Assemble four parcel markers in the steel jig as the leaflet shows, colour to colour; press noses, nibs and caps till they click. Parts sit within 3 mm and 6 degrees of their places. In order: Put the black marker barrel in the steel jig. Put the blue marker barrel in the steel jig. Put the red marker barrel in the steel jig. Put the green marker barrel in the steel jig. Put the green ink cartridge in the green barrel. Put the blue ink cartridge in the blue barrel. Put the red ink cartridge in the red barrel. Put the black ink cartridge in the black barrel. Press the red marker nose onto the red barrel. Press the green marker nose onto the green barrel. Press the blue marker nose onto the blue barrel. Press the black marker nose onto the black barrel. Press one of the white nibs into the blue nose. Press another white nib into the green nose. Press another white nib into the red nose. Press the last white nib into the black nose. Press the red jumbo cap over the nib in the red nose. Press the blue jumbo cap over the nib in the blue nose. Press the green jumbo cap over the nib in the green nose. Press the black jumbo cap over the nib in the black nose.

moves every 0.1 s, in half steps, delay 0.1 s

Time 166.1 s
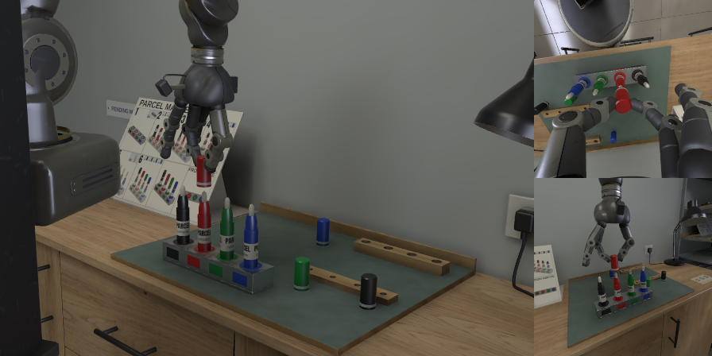C513 R467560552496600505441494580019t500477674i530594677m500520676r470594676e434419491

R499526498
R499534498501500497500
R500538500
R500540500500500500500
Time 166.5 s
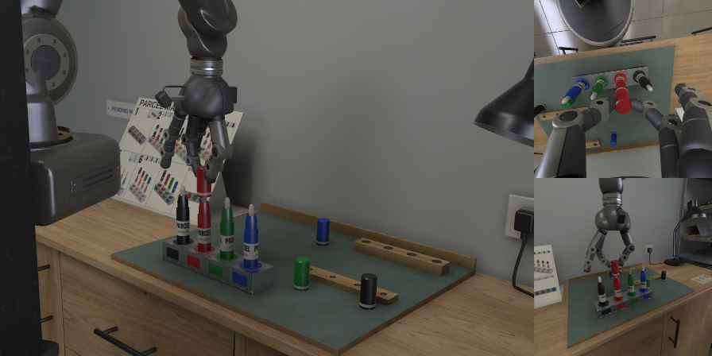C513 R467566552497600505441495580019t500477674i530594677m500520676r470594676e436420494

R500538500
R500534500
R499528498
R499522498
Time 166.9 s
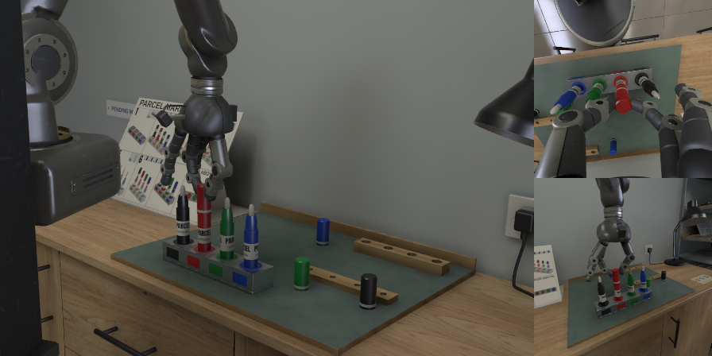C513 R467574552497600504441495580019t500478674i530594677m500520676r470594676e441423499

R499522498
R499522498
hold
hold
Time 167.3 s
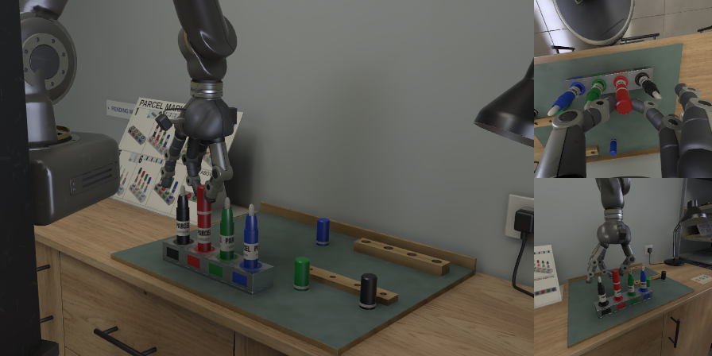C513 R467574552497600505441494580019t500479673i530594677m500521676r470594676e441424500

R499512498t500519492m500469486
R497504499t500500501m500499500
R498500501t500498500m500501500
R500496500t500497500m500501500
